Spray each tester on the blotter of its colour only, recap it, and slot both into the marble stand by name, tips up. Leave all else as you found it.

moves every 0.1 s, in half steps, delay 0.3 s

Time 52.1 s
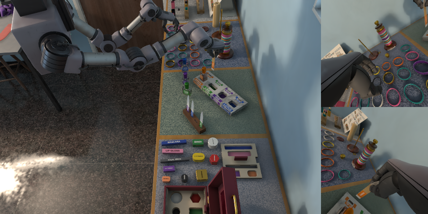C550 R539729530509599507573489567000t515540623i521552625m505550625r488543556l472540551e442692489 L486731603508600502403509478038t515480624i523426625m505427625r487427622l466426610e393718565

hold
hold
R500500500
hold
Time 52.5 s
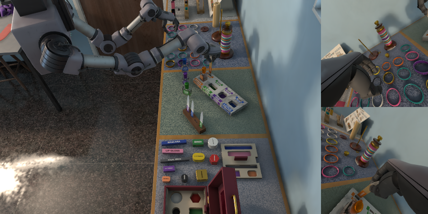C550 R538733530509599508573488567000t515540623i521552625m505550625r488543556l472540551e440695488 L486731604508600502403509478038t515480624i523426625m505427625r487427622l466426610e393718565

hold
R500502500
R500506500
R498510500500500498500
R498512500
R500512500
R500512500
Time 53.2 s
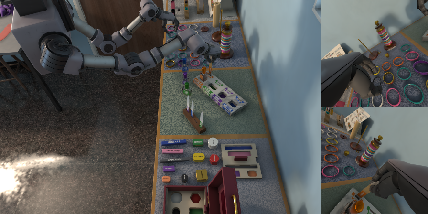C550 R538734530509599508573488567000t515540623i521552625m505550625r488543556l472540551e440695488 L486731604508600502403509478038t515480624i523426625m505427625r487427622l466426610e393718565

R500510498
R500510500
R500512500
R500510500
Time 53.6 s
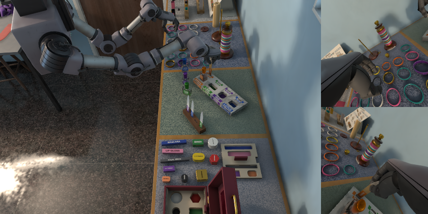C550 R538737530510599508573488567000t515540623i521552625m505550625r488543556l472540551e439696488 L486731603509600502403509478038t515480624i523426625m505427625r487427622l466426610e393718565

R500512500
R500510500
R500506500
hold
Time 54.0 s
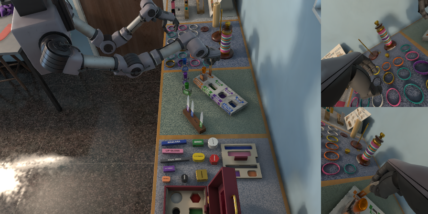C550 R538739530510599508573487567000t515540623i521552625m505550625r488543556l472540551e439696488 L486731604509600502403509478038t515480624i523426625m505427625r487427622l466426610e393718565

hold
Rt501506498i500497499m500497498
Rt500499500i500499500m500499500
Ri500501500m500501500
Rm500501500
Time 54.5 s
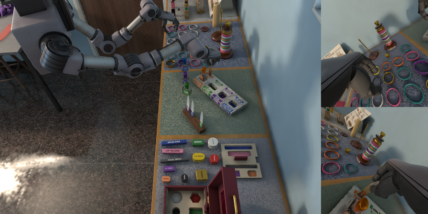C550 R538739530510599508573487567000t515540623i521552625m505550625r488543556l472540551e439696488 L486731604509600502403509478038t515480624i523426625m505427625r487427622l466426610e393718565

Rt500500499i500502500m500502500
Rt500499500
Rt500495500i501505500m500505500
Rt500493501i501506500m500509500r500498505l500499504
Rt500495501r500497506l501497505
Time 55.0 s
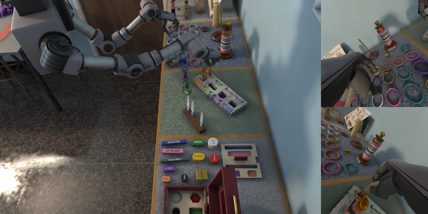C550 R538740530510599508573488567000t515538623i521554625m505552626r488543556l472540551e439696488 L486731604508600502403509478038t515480624i523426625m505427625r487427622l466426610e393718565

Rr500498508l501498506
R500494500t500498500i500503500m500503500l500499505 L506500496
R500484500i500503500m500503500r500500504 L517500489
R496464502502502504500m500502500l500500502 L542502473
